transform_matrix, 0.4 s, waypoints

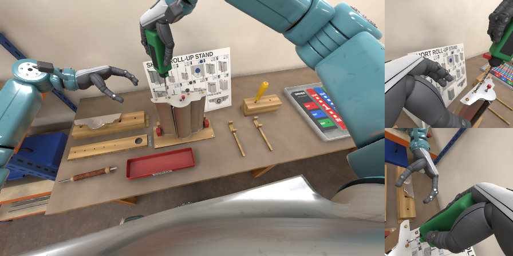R 514 -23 403, 5 2 -100, 71 71 5, 34, tips 28 20 124, 22 71 125, 6 68 125. L 527 108 298, -46 -73 -50, -85 53 0, 74, tips 15 -3 125, 24 -92 125, 7 -92 125. Base. Camera 118 -16 625, 53 -13 -84, -24 -97 0
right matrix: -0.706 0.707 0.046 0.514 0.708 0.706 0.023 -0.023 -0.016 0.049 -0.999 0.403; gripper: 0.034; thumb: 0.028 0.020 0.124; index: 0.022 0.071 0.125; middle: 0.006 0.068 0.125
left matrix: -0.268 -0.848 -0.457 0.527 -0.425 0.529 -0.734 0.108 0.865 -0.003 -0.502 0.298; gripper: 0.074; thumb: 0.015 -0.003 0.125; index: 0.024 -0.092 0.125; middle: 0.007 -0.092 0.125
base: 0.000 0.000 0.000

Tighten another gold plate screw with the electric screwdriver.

right matrix: -0.770 0.637 0.035 0.514 0.637 0.770 0.030 -0.024 -0.008 0.046 -0.999 0.401; gripper: 0.019; thumb: 0.025 0.051 0.114; index: 0.020 0.053 0.120; middle: 0.006 0.056 0.120
left matrix: -0.267 -0.848 -0.457 0.527 -0.425 0.529 -0.734 0.108 0.865 -0.002 -0.502 0.298
